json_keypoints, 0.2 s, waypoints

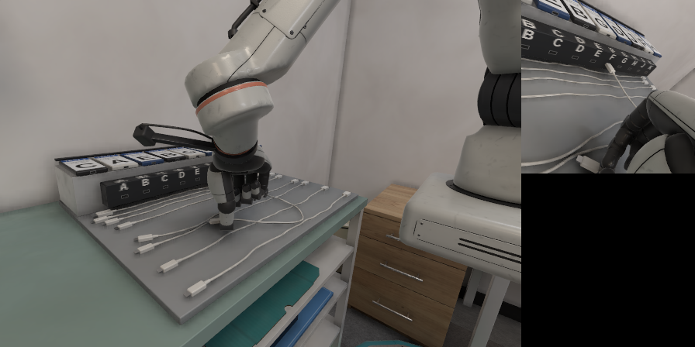R 464 308 20, 6 -9 -99, 64 -76 11, 0, tips 24 53 154, 27 72 156, 9 62 99, -14 58 88, -30 56 79. Base. Camera 122 628 254, 62 -74 -27, -76 -65 5
{"arm": {"points": [456.4, 319.6, 139.4, 457.8, 316.1, 19.1, 470.6, 300.8, 21.3], "thumb": [24.3, 53.3, 153.6], "index": [27.2, 72.4, 155.5], "middle": [9.5, 61.9, 98.7], "ring": [-14.2, 58.1, 87.9], "little": [-30.3, 56.3, 79.5]}, "base": [0.0, 0.0, 0.000]}

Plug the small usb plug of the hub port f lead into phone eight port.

{"arm": {"points": [453.7, 319.8, 156.6, 455.3, 316.0, 36.3, 468.0, 300.7, 38.6], "thumb": [25.1, 55.8, 153.3], "index": [27.3, 70.3, 155.4], "middle": [9.4, 62.2, 99.4], "ring": [-14.3, 58.2, 88.2], "little": [-29.5, 56.3, 79.9]}, "base": [-0.3, 0.2, 0.001]}
